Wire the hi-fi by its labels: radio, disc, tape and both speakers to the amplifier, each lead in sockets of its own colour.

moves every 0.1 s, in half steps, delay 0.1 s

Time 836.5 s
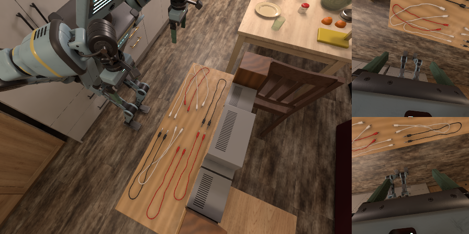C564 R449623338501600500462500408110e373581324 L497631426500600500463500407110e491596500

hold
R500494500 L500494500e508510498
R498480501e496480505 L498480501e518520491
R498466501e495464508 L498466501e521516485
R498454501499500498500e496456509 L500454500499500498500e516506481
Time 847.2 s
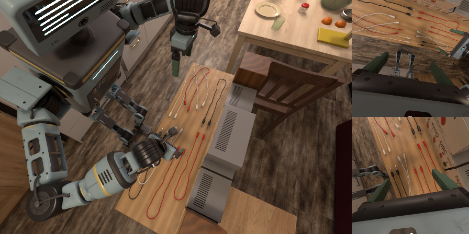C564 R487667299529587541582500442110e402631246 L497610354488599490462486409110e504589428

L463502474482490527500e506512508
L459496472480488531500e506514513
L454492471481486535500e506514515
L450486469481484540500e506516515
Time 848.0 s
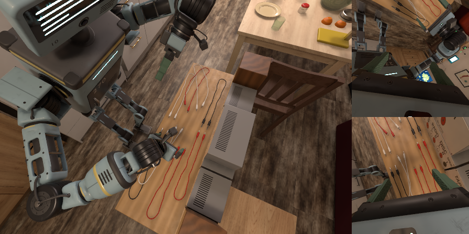C564 R487667299529587541582500442110e402631246 L477602341443569456507451413110e506596435

L466440472488472564500e505522525
L475432474490470570500e504518524
L490426475493470575500e504522524
L504422478498470579500e503522522
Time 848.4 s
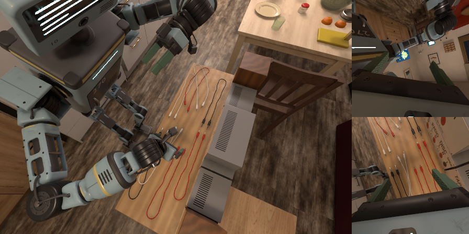C564 R487668299529587541582500442110e402631246 L472588335428531438550461423110e507600440

L522422480501470582500e504524524
L539428483504468587500e503528529
L557434485508468589500e502528528
L573446486511470590500e501526526
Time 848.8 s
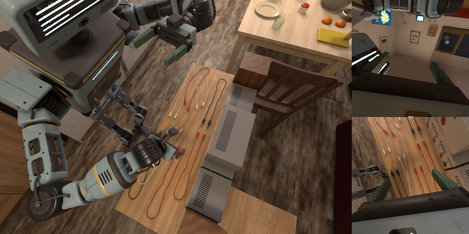C564 R487668299529587541582500442110e402631246 L480572331439490422578507438110e508605446

R500500500 L587460489512472591500e499522527
L599482492514472595500e499524530
L607502497517472595500e498522528
L609522500519472594500e497520527
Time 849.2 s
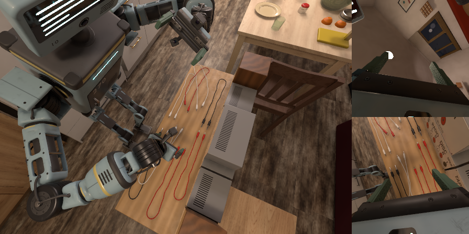C564 R487668299529587541582500442110e402632246 L501567329474468409563566459110e508610452

L607540504519472594500
L603568509521474595500
L593584516522474592500
L581596522523474586500e494518526
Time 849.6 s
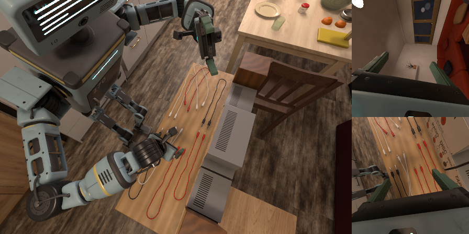C564 R487668299529587541582500442110e402631246 L524581331514479403508598480110e506614458

L567610527525474585500e494520523
L552618533525474582500e493516522
L533622538526476580500e493516525
L518620544527476574500
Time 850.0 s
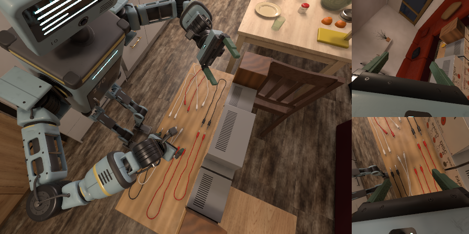C564 R487667299529586541582500442110e402631246 L535606338535513407450586493110e505618463

L506622547528476568500
L494610551527478564500
L481606554528480561500
L471596554527482554500
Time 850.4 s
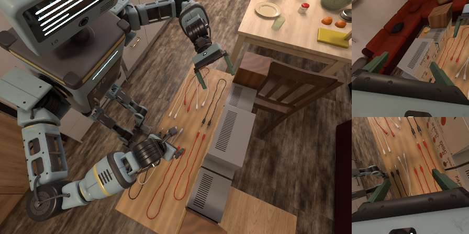C564 R487668299529587541582500442110e402631246 L534631350535549420415553496110e503620468

L467584552527482550500
L465574551526484545500e495512511
L462564548524486539500
L463554545521488534500
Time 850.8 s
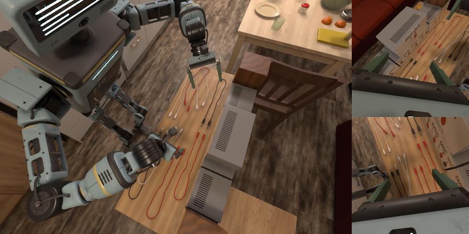C564 R487668299529587541582500442110e402631246 L526648361522573436403522491110e502622471

L468542542519490528500
L469534536517492525500
L473526528514494520500
L480520524510496515500
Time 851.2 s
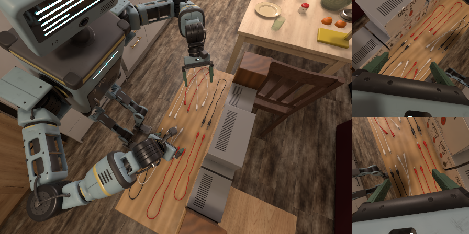C564 R487668299529587541582500442110e402631246 L519656369511584447401505487110e501622473

L487514516508496512500
L492508510506498505500
hold
hold
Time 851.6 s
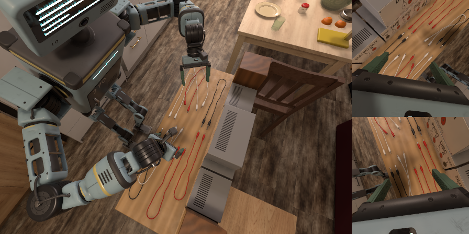C564 R487668299529587541582500442110e402631246 L517658372508587451401500485110e500622474

L503510493500504500460
L508522483500510500460
L514540471500518500460
L520554459500524500460
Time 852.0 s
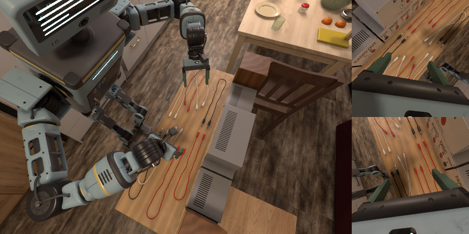C564 R487668299529587541582500442110e402631246 L518662368504587450400500493082e502625471

L525566451500526500460
L527574447500526500460
L526580446500526500471
L527582447500526500500
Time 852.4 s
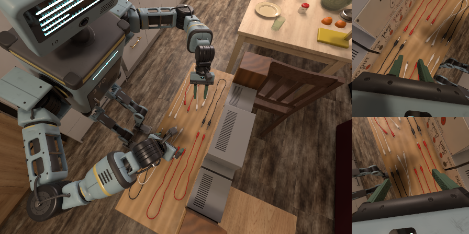C564 R487668299529587541582500442110e402631246 L524678357493587451401500513024e505633458

L526582450499526498500
L524582454499526498500
L521578464500526500500
L518568473500522500500e496526445
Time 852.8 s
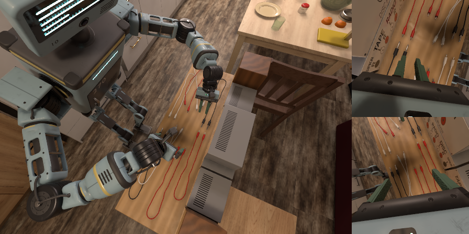C564 R487668299529587541582500442110e402631246 L529696347483586453405499533024e506642443

L512552482499514498500
L508534490499508498500
L502520496
L502508499502502499500
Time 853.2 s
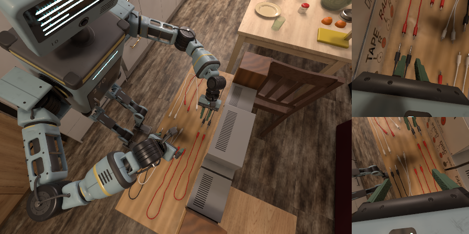C564 R487668299529587541582500442110e402631246 L531705344479586454408499540024e505646436

L502502499
hold
L500502500
hold
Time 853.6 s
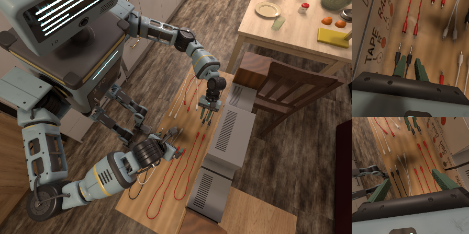C564 R487668299529587541582500442110e402631246 L531705344479587454409500540024e505646436

hold
hold
L502510499500502500500
L503520498
L501524497500502500500
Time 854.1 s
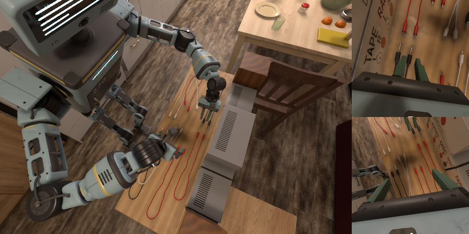C564 R487668299529587541582500442110e402631246 L531707344479587455409500541024e504647435

L502520499
L500514500
L500508500500500500476
L500506500
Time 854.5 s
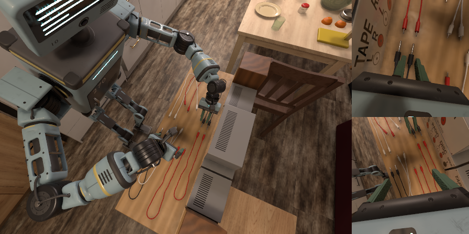C564 R487668299529587541582500442110e402631246 L531710344479587455409500542024e504648434

hold
hold
R503502501500500500460 L502504499
R509506506500498500460 L498494501
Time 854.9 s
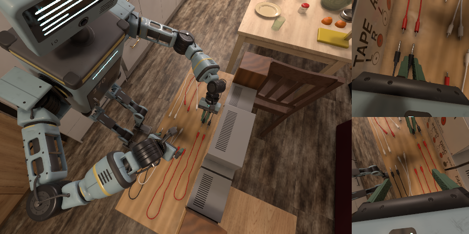C564 R487668299529587541582500442110e402631246 L531710344478587455409499542012e504648434

R519514514500496500460 L499480506499498498500
R534526525500494500460 L504456519497488499500
R551536535500494500460 L509440538498476501500e509466562
R562546545500492500460 L516440559501464502500
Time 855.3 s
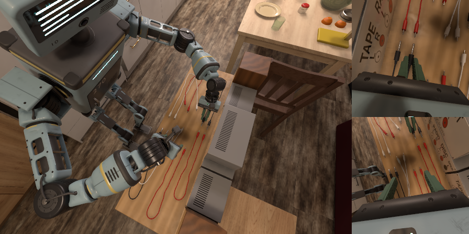C564 R493672303527587542583500445057e410634250 L531704347482586453407500536012e505644442

R569552547500492500471 L524450573501454502500
R569558547500492500500 L531464583498450501500
R569560547500492500500 L535470590498448501500
R565562545500492500500 L537482593501446502500
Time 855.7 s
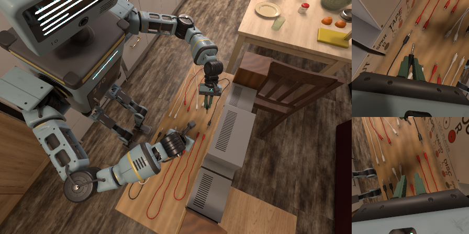C564 R507684313524587544587501451021e425640262 L537694363499586449400500502012e503639462

R562566540499492498500e556520564 L539490595500446500500e474478576
R552566533499492498500 L540494596500446500500e471478574
R541558525500494500500 L540496596500446500500e469482565
R526546516500496500500 L540500596501446502500e470486555
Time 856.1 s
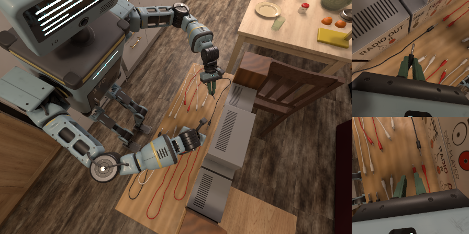C564 R520698321521587545590500456021e436645276 L546691384519586454408500461012e496634478

R515534507 L542504597501446502500e471488549
R508520502 L542506597500446500500e472490544
R503510501 L541512595500446500500e474492537
L540520589500448500500
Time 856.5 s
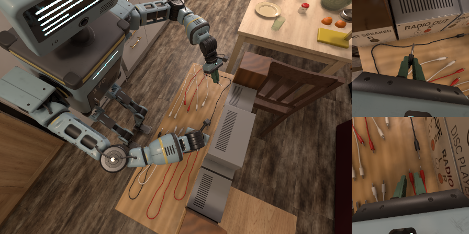C564 R523704322521587545590500457021e437647280 L555692406536587465431500428012e490632488

R500502500 L540534579500452500500
L540542548500466500500
L540542516500482500500
L534532496500492500500
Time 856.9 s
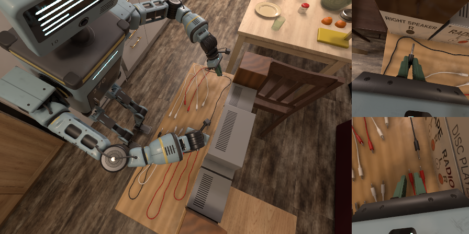C564 R523705322521587545590500457021e437647280 L564700419544587478456499410012e490635487

L524518493500496500500
L515508494
L508502497
L503500498
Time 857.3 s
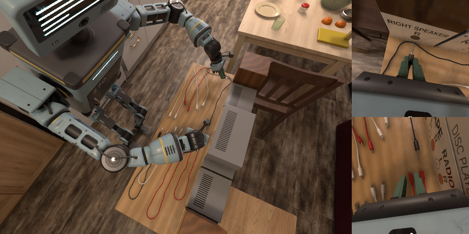C564 R523705322521587545590500457021e437647280 L569704418545587479458499409012e492637484

hold
L500500500
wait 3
L508498497
L514498493500498500500
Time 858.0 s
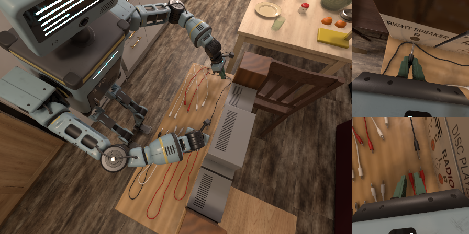C564 R523705322521587545590500457021e437647280 L569704418545587479458499409012e492637483

L518498490
L518500490
L519498492
L519498492
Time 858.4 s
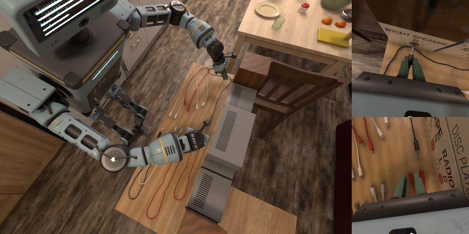C564 R523705322521587545590500457021e437647280 L573703416545587479459499409012e494638480

L519500492
L519500492
L523500491501500497500
L523500491
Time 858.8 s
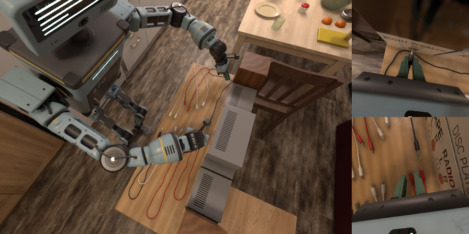C564 R523704323521587545590500457021e437647280 L576703415544587479459499409012e496638477

L528500488
L533500487e511498478
L526500489
L519500492
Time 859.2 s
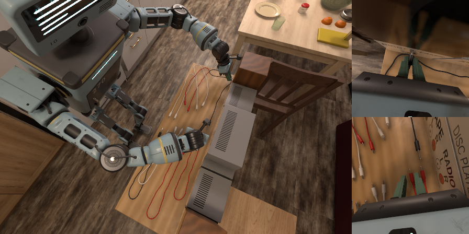C564 R523704322521587545590500457021e437646280 L578703414543588480459500409012e498638474

hold
hold
R501516497502496499500 L508500497
R498528494502494499500 L500500500
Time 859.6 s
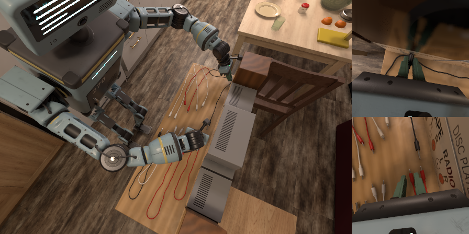C564 R522705322521587545591500458021e437647280 L578703414544588480459500409012e498638474

R499528496 L498500501
R501520497
R500514500
R500510500500500500479 L498500501500500500512
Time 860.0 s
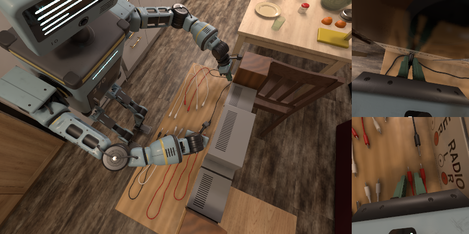C564 R522710321520587546591500460021e437650281 L578703413545587479459500409012e497638475

R500506500
hold
hold
R497504502 L500498500
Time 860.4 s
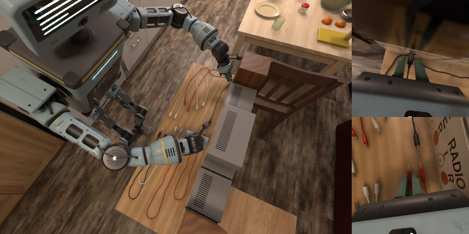C564 R523710321521586546591499460010e437650281 L578703414545587479459500409024e497638475

R495494503 L496490501
R494480499499502503500 L487480499500502500500
R490456485500514500500 L470468489500512500497
R481440472500528500500 L456460475500526500500
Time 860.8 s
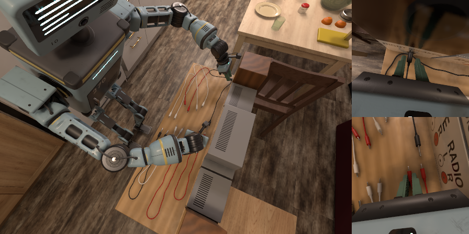C564 R521706321522587545590500456010e435648277 L575699413545587478455500411021e496636478

R474438452500544500500 L446464460500542500500
R469446437500554500500e441470422 L440474452500552500500
R464460423500560500500 L439484443500560500500
R463470414498562501500 L438490438500564500500
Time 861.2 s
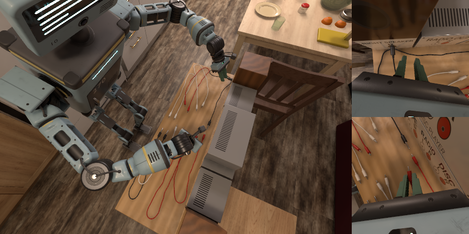C564 R514694308538586533567500425010e423642261 L562693403534587463426500433021e494634481

R461482408498564501500 L439494435500566500500e510498486
R460490406500564500500 L439498435500566500500
R460496406500564500500 L440504434500566500500
R461500405500564500500 L440510437501566502500
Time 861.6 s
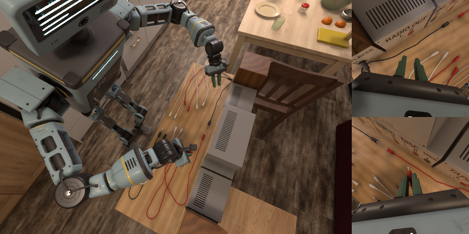C564 R505691287549587512525500403010e408640251 L549692389512586451403500477021e497635477

R461502405500564500500 L441516439501566502500
R461508405500564500500e458494481 L445524441500566500500
R465520410500562500500 L453536450499562498500
R473532419500556500500 L462542463499556498500
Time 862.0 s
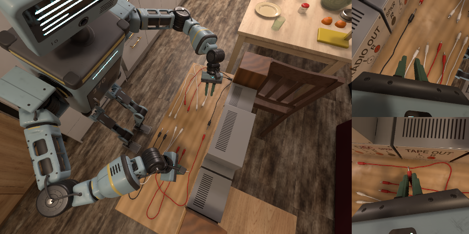C564 R497693267549586489478500402010e399640247 L537698376487586451403500525021e501640466

R495542440500540500500 L477540477500538500500
R514544461500522500500 L488530486500520500500e506508474
R523532477500510500500 L495520496502510499500
R521518485500506500500 L497508499
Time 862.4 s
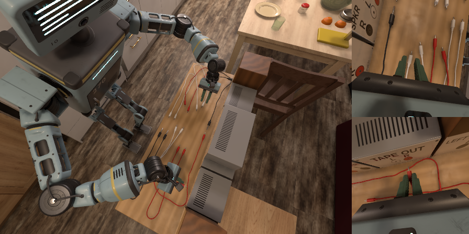C564 R498702257545587479458500409010e400644248 L533704373478587455410500544021e502643460

R515508494
R508504497 L500502500
hold
hold
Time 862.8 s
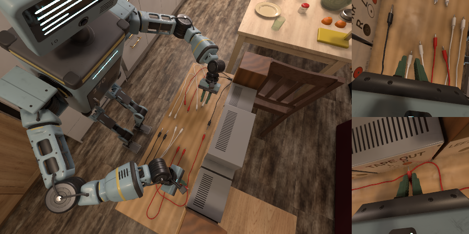C564 R501703256545587479457500410010e402645249 L533705373478587455410500544021e502643460

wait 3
R504498499
R509498496500498500500
R513498494
R514500493
